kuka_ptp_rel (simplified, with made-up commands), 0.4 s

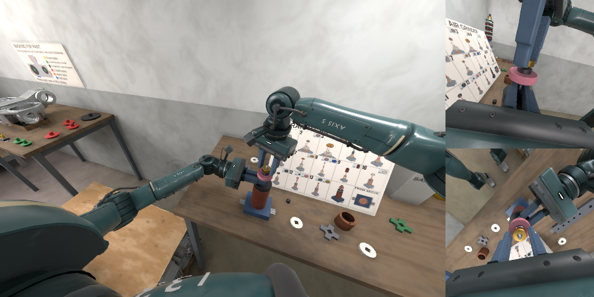R joints 92 11 -85 81 -89 96 -80, 476 7 225, 0 0 -100, 49 87 0, 34. L joints 37 30 -47 82 -45 57 -89, 476 8 166, -2 -100 -1, -100 2 0, 11. Torso joints 465. Base. Camera 111 28 557, 75 26 -61, 33 -95 0

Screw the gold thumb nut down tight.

R: PTP_REL {A1 0.01, A2 0.07, A3 0.01, A4 -0.02, A5 0.07, A6 -0.04, A7 3.65}
L: GRIP(0.0)
